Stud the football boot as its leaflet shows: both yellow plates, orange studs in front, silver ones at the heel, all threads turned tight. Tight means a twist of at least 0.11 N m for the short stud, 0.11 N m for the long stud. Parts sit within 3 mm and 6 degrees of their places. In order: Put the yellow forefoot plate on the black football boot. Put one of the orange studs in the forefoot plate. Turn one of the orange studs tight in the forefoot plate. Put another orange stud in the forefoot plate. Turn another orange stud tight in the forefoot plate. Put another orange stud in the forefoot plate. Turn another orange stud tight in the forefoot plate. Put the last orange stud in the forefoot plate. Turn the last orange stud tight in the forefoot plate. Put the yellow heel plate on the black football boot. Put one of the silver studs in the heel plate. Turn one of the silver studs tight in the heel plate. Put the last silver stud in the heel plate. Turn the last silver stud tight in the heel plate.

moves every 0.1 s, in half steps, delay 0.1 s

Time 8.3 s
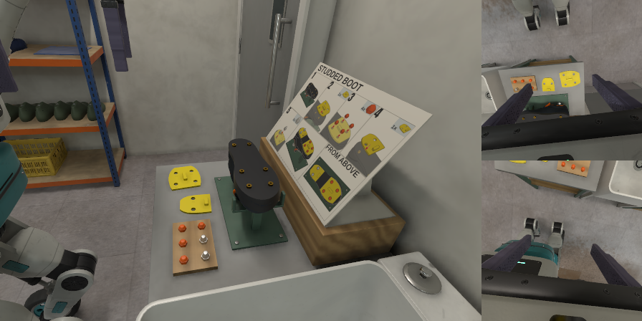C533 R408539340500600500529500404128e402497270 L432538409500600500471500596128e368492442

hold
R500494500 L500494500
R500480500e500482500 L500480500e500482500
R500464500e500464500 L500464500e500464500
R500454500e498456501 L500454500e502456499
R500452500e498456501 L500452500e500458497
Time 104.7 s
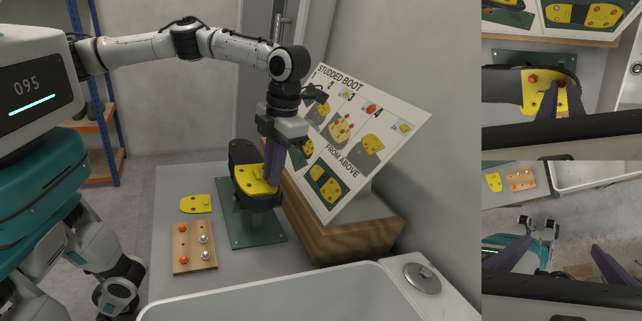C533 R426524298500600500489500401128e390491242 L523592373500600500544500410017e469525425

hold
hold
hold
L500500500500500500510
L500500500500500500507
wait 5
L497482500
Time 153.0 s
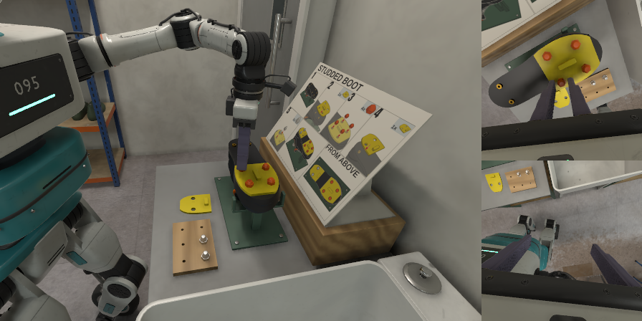C533 R426524298500600500489500401128e390491242 L506588384500600499501499400027e464522447

L499500498501392502500
L500500500500392500500e498486497
L500500500500392500500
L498500501500392500500
L500500500500392500500e497484495
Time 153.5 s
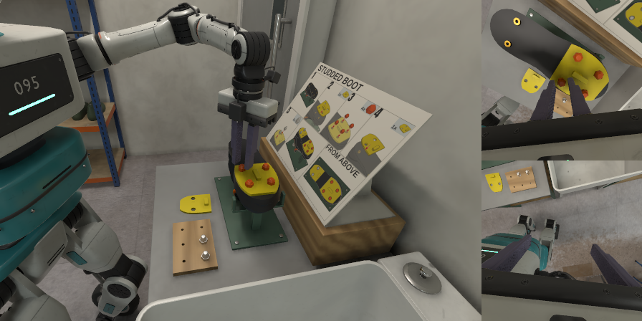C533 R426524298500600500489500401128e390491242 L505588384500600499587500451027e463519446

L500500500500392500500
L500500500500392503500
L500500500498394501500e497484495
L500500500500394500500
L499500498501392502500
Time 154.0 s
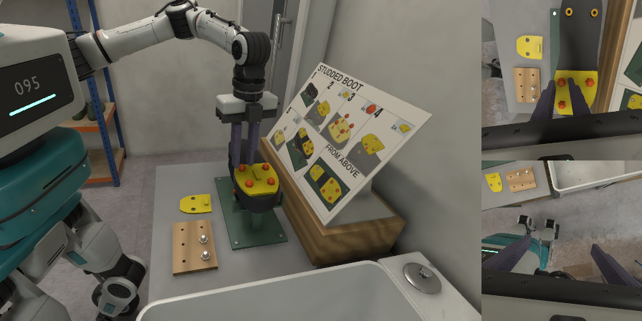C533 R426524298500600500489500401128e390491242 L505588384500600499587500550027e462515446

L500500500500392500500e495484493
L500500500500392500500
L500500500498392501500e495482493
L500500500498392501500
L500498500500392500500e494480492
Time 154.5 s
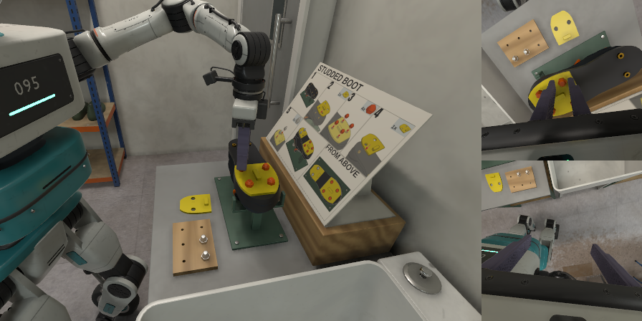C533 R426524298500600500489500401128e390491242 L505588384500600499500501600027e461510444

L500500500500392500500
L500500500500394500500e493480490
L500502500498394501500
L500500500498392501500
L500502500500396500500
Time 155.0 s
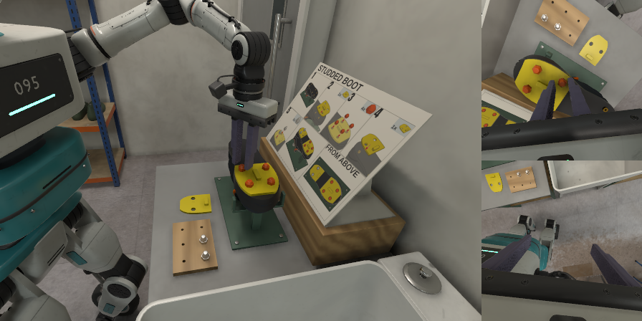C533 R426524298500600500489500401128e390491242 L505589384500600499414500551027e459505442

L500510500500426500500e500500497
L500518500500458500473e504508499
L500514500500480500500
hold
hold
